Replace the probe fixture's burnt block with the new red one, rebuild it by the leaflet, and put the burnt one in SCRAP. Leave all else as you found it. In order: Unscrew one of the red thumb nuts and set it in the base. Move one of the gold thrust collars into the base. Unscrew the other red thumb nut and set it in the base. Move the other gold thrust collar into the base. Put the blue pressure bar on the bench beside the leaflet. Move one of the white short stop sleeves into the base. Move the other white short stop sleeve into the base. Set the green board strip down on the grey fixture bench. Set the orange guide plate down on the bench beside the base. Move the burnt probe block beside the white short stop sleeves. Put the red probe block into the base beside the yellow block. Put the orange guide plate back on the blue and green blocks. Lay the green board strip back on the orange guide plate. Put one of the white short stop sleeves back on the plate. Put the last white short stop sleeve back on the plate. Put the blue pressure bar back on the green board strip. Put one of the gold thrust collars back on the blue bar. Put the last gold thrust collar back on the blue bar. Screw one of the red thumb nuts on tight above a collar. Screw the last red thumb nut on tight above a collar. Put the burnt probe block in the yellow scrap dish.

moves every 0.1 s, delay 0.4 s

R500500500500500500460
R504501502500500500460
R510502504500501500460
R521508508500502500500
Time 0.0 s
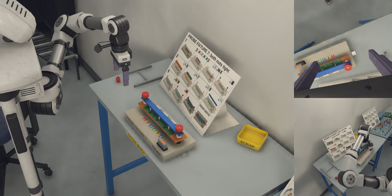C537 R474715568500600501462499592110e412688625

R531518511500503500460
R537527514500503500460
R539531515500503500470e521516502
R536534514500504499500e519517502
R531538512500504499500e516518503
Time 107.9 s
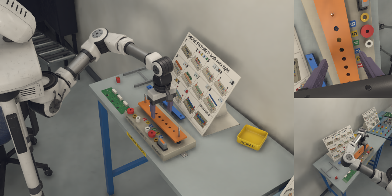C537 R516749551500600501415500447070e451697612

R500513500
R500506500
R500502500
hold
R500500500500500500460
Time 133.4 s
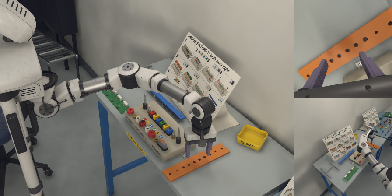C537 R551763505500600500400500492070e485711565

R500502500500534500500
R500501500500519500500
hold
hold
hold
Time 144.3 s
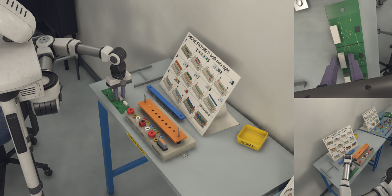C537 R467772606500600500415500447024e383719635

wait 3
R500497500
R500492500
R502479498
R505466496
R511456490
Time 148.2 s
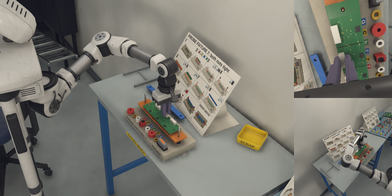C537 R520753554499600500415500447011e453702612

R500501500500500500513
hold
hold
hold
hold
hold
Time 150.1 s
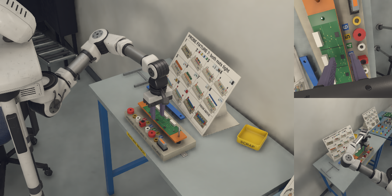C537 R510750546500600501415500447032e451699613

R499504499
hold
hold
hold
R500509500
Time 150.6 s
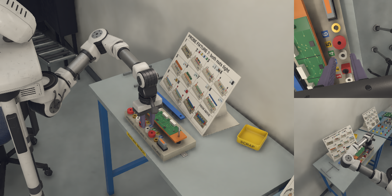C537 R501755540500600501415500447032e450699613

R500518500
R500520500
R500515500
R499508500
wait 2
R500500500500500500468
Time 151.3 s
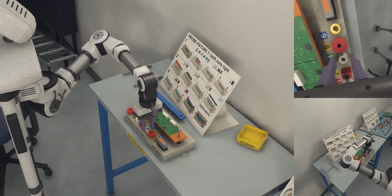C537 R502761540500600501415500447032e451701614

hold
hold
hold
hold
hold
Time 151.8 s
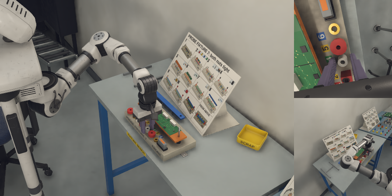C537 R501763540500600501415500447029e451702614

R501497500
R501492500
R503478499
R506465497
R516457491e509486486
R526458485e523499479
R538467480e532503471
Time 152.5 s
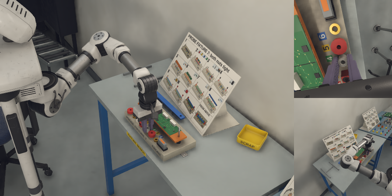C537 R502761540500600501415500447019e451701614

R544478477
R548486475
R547490475
R538496480
R527501487
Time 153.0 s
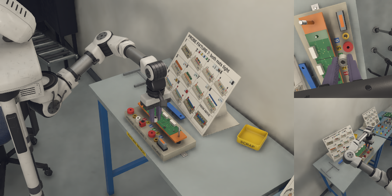C537 R511743535499600500415500447019e459698606

R514504494
hold
R501502500
hold
hold
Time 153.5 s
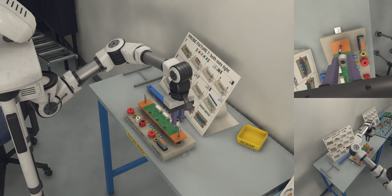C537 R531739525499600501415499447019e472698588

R500504500
R500508500
R501511500
R501511501
R500515500
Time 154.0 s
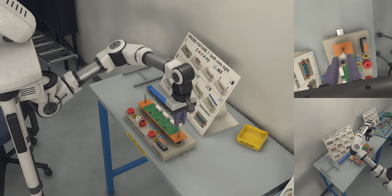C537 R533740524500600501415500447019e472698587

R500521500
R500524500
R500523500
R500518500
R500512500
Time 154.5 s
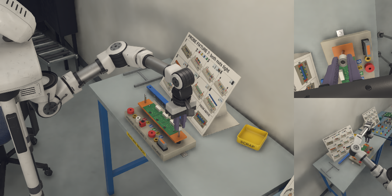C537 R533746524500600501415500447019e473700588

R500506500
hold
hold
R500501500500500500513
hold
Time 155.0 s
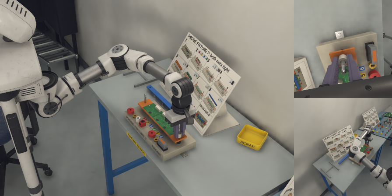C537 R533755524499600501415500447019e473705590

hold
hold
hold
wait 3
R500492500
R499485501
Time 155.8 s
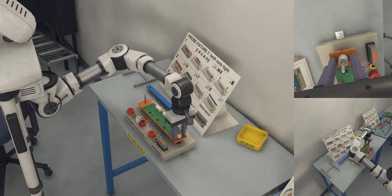C537 R533755524500600501415500447032e473705590

R492482506
R482486514
R471493524
R463500530
R458505534
R456507534
R456507534
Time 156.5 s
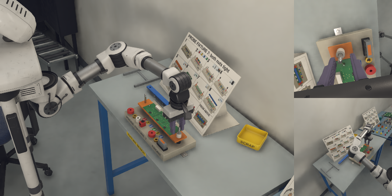C537 R530749526500600501415500447032e471702593

R457508534
R458507534
R460507532
R468508525
R479509517
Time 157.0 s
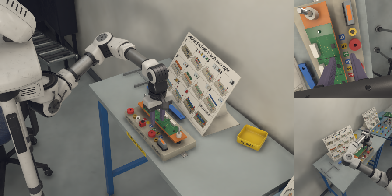C537 R509751542501600501415501447032e454702612

R490506508
hold
hold
hold
R500510501e502510502
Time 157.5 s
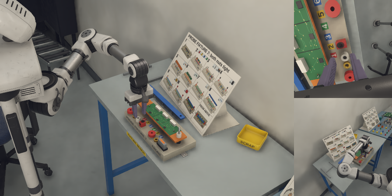C537 R492755556500600500415501447032e436705625

R500518501e502513503
R500521500e502511502
R500515500
R500508500
R500503500
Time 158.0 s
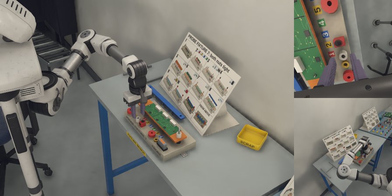C537 R491758556500600501415500447032e435706626

hold
R499500500500500501468
hold
R500500500
hold
hold
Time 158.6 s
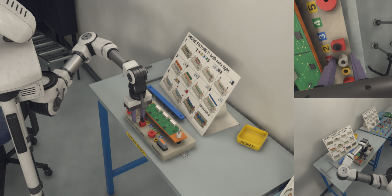C537 R491763556500600501415500447032e436709626

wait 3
R500497500
R501492501
R502480505
R504469510
R507462521
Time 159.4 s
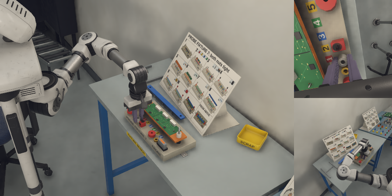C537 R491763556499600501415499447019e436709626

R511462531
R514466538
R514471539
R512481532
R508490523
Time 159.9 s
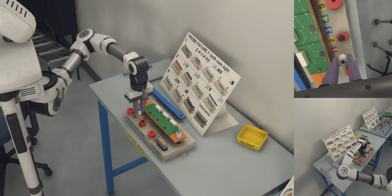C537 R493752560499600501415500447019e433705626

R505497512
R502500505
hold
R500502499
hold
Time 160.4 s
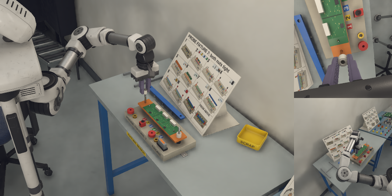C537 R498739577499600500415499447019e428703627

hold
hold
R499504500500501499500
R499508501
R499510501
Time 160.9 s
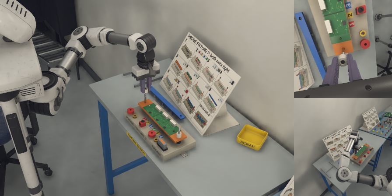C537 R499740578499600501415499447019e428703628

R500511500
R500515500
R500520500
R500523500
R500523500
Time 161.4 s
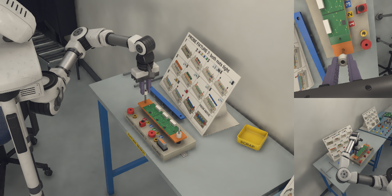C537 R499743578500600501415500448019e427704628

R500518500
R500512500
hold
hold
hold
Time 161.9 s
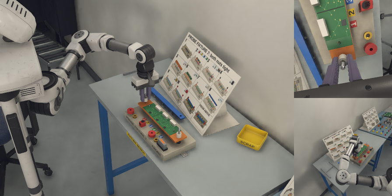C537 R499753578500600501415500448019e427709630

R500500500500500500513
hold
hold
hold
hold
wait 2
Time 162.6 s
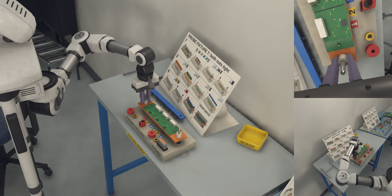C537 R499755578500600501415500448021e427710630

hold
R500493500
R499486501500500500504
R496484506
R494489512
R502495519
R514499525
R526502530
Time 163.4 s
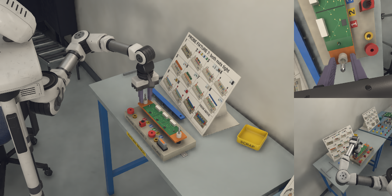C537 R498752578500600501415500448032e427709630

R533502532
R535503532e514493493
R534503530e513489492
R526504523
R517505515
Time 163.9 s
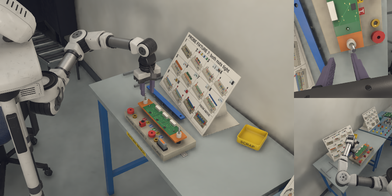C537 R502749588500600500415500448036e425709630

R508505507
hold
R501500500
hold
hold
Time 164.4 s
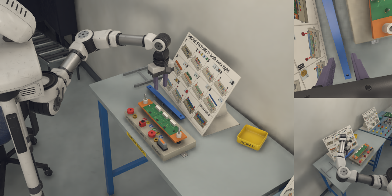C537 R516751601499600500415499447036e432707628

R502507497
R504515493
R507526488500499500500
R509531486
R508529487
R505524492
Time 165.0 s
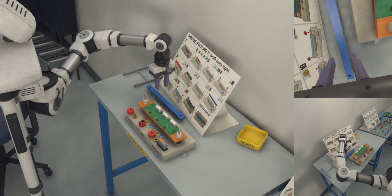C537 R517752601500600500415500447036e433708627

R503517496
R501513498
hold
hold
hold
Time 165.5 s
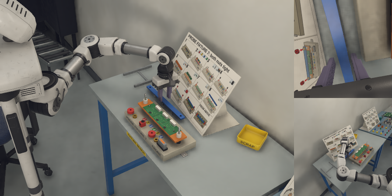C537 R521766596500600500415500447036e437714627

R500500500500500500464
hold
hold
hold
hold
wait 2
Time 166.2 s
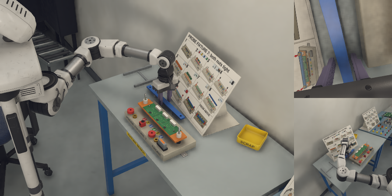C537 R521769595500600500415500447036e437715627

hold
R500497500
R500492499
R499480495
R498468489
R497461477
R496462466
